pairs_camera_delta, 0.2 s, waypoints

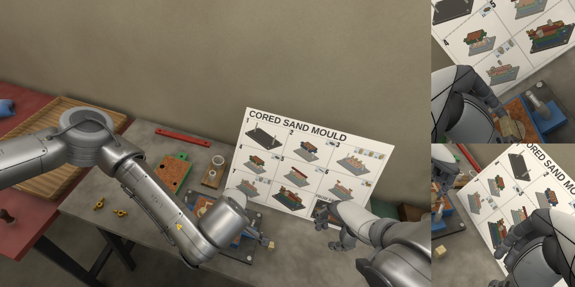R 267 219 560, -7 68 73, -20 -73 65, 29, tips 15 28 134, 26 73 135, 7 73 135, -11 43 71. L 51 216 670, -7 68 73, -29 69 -67, 14, tips 15 -29 134, 17 -70 135, 7 -49 67, -11 -46 60. Base. Camera 707, 7 -68 -73

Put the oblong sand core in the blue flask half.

R: grip=+1 thumb thumb_x=+0 thumb_y=+0 thumb_z=+0 middle middle_x=+0 middle_y=+1 middle_z=+0 ring ring_x=+0 ring_y=+0 ring_z=+0 | L: position x=+0 y=+3 z=+2 grip=-14 thumb thumb_x=+0 thumb_y=-17 thumb_z=-5 index index_x=+2 index_y=+16 index_z=-5 middle middle_x=+0 middle_y=+0 middle_z=+0 ring ring_x=+0 ring_y=+1 ring_z=+0 | base forward=+0 left=+0 turn_left=+0.0
